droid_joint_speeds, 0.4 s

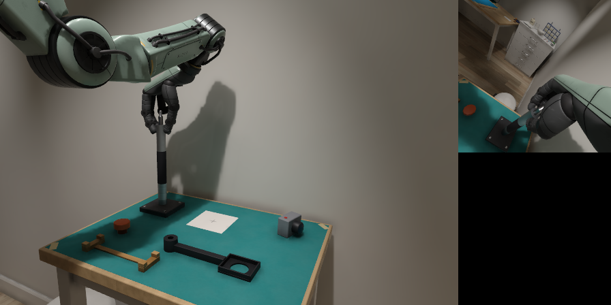R joints 7 39 70 40 -109 -84, 676 50 232, 0 0 -100, 0 100 0, 15, tips 19 39 148, 31 74 150, 8 72 149, -13 48 76. Torso joints 743. Camera 36 -457 347, 88 42 -22, 44 -90 3

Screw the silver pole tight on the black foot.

[-0.02, -0.49, 0.86, -0.36, 0.57, 1.45, 1.00, 0.001, 0.012, -0.005, -0.001, -0.008, -0.004, 0.001, -0.006, -0.001, 0.000, 0.001, -0.011, 0.000]
